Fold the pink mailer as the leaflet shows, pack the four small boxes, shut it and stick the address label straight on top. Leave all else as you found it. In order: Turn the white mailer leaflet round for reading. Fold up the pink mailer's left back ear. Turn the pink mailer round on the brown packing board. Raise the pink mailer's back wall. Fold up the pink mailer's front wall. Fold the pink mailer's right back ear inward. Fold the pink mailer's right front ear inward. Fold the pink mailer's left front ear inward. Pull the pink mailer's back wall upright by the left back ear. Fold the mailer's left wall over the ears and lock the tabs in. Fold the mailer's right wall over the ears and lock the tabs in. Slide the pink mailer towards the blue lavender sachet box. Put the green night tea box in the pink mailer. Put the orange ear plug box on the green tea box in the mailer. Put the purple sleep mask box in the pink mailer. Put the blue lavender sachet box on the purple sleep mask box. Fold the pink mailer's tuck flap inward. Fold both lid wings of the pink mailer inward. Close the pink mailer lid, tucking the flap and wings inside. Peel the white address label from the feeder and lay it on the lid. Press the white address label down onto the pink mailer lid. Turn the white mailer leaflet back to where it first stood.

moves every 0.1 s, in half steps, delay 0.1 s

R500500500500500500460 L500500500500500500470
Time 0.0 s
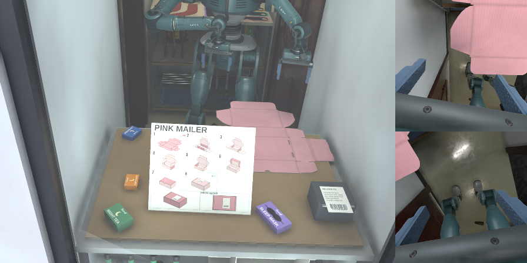C535 R531709680500600500402500520110e458660699 L610697634500600500402500521110e568601681

R489494488496508501460 L487502476492500501500
R476484470490522503460 L468504437481498503500
R464474457487534504460 L454506411473498504500
R460472454485536504460 L449506402471498504500
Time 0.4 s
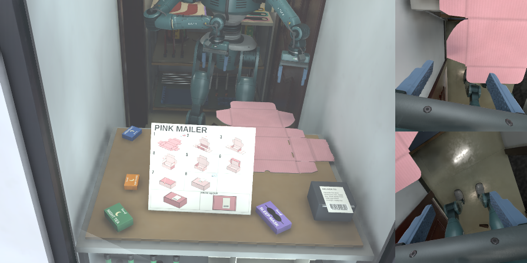C535 R528707676499600496405500530085e457659699 L606698626498600491402500520082e568602681

R460474454485536504460 L449506402469498506500e504518488
R462474454485534504500 L449506402469496506500e506520487
R460474452485536504500 L451506402469496506500e506524485
R460474454485536504500 L451504402469496506500
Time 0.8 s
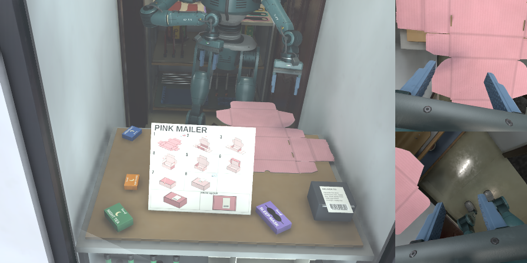C535 R519701666493599486415502553049e453656700 L595699605495595470402501518080e568606679

R458474456485536506500 L451504402469498506500
R460472456485536506500 L451504402469498504500
R460472454485534506500 L451502402469498504500
R460474456485534504500 L451502402469496506500
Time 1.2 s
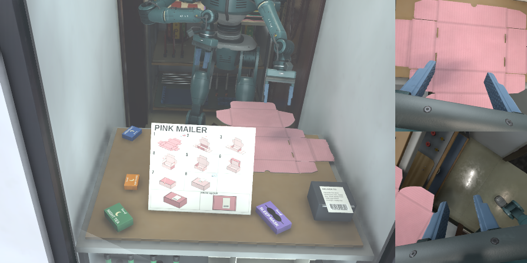C535 R511695657485597479432506573041e451652700 L585700585493587451401501516080e569614675

R458474456483536504500 L451502402469496506500e509570481
R458472456483536504500e498480498 L453502401469496506500e515586482
R460472456485534504500 L456500409471498504500e518590484
R460472456485534506500 L462500424475498505500e530584486
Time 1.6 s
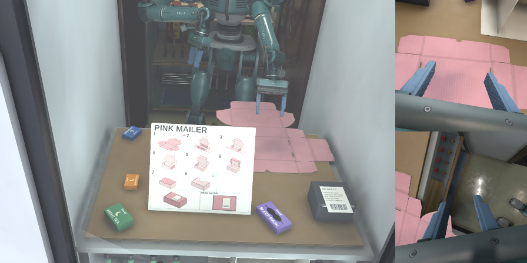C535 R502690648477593473452513587041e451649700 L575700565492574433401500513080e570628671

R461474458485536506500 L469500443479498503500
R459472458485536504500 L479500459486500502500
R459472458485534504500 L487500474492500501500
R459472458485534504500 L495502489496500501500
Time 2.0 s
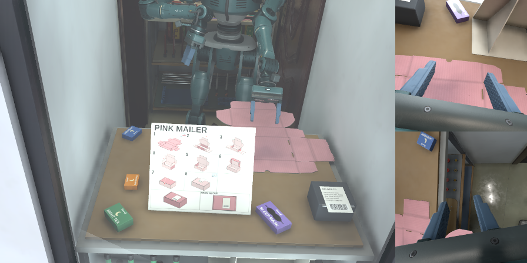C535 R493684638466590471476521595041e452646699 L570700554491565425401500512080e577644668

R459472458485534506500
R457472458485536506500
R459472460483536506500
R461474460483534504500e518478488
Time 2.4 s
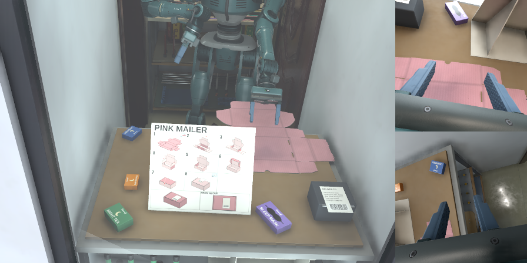C535 R485678630456585472499531595041e455643697 L569700554491564424401500512080e579646668

R459472460485534504500
R459472460485534504500
R459472460485534504500
R459472460485536506500
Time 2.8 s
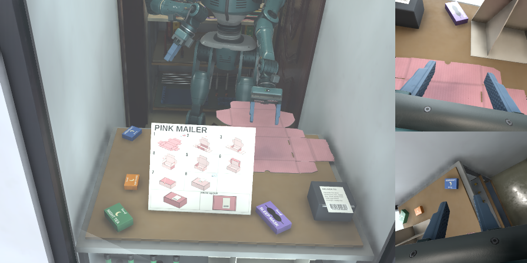C535 R477673621447581475521541589041e460639694 L569700554491564424401500512080e579646668

R459472460485536506500
R461472460483534506500
R472480470487526504500
R488490486
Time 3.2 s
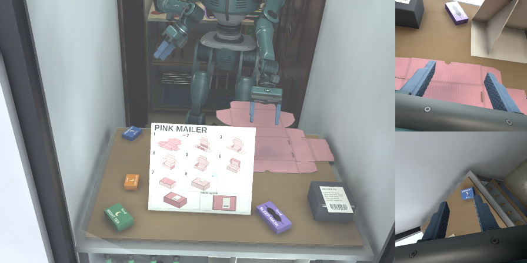C535 R468667613438576482541551576041e469635691 L569700554491564424401500512080e579646668

hold
R498500500
hold
hold
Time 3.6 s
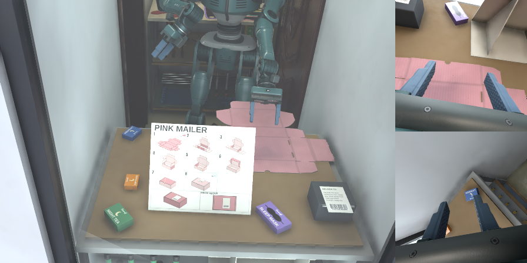C535 R467666612437576483543552574041e472634690 L569700554491564424401500512080e579646668

L500500498500500498500
L504498499499502494500
L508496497496506487500
L513492494493510479500
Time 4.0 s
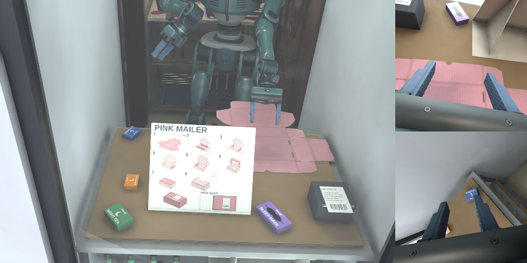C535 R467666612437576483543552574041e472634690 L570700553492564424401503513080e580646668

L521490491492512469500
L526486487489516460500
L530480484488520452500
L533476482486524442500
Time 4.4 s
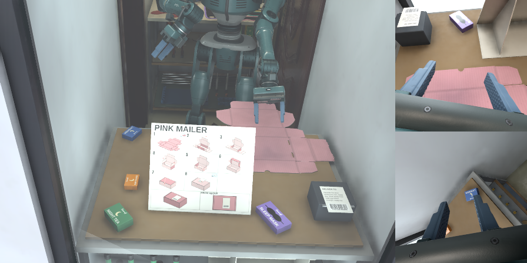C535 R467666612437576483543552574041e472634690 L574698551499560420406528522080e580647668

L533470482485528431500
L529462480484532423500
L525452477483534415500
L523446477485536407500
